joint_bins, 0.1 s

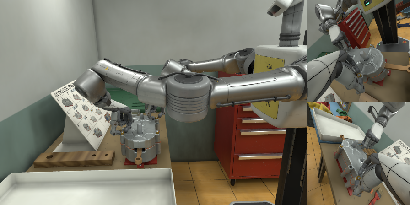R joints 64 54 -63 134 50 -74 58, 554 -72 893, 0 -1 -100, 81 59 -1, 9, tips 17 33 122, 18 69 124, 7 47 80, -11 44 71. L joints 82 32 -61 62 118 -95 -84, 685 74 894, 1 1 -100, 67 74 1, 9, tips 17 -33 122, 18 -69 124, 7 -47 79, -10 -43 70. Torso joints 611. Base. Camera 546 822 1243, 2 -96 -30, -100 -1 -4

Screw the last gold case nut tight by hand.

133 132 128 119 161 146 78 22 128 128 128 128 128 128 128 128 128 128 128 128 124 139 125 149 121 155 167 22 128 128 128 128 128 128 128 128 128 128 128 128 127 128 128 128
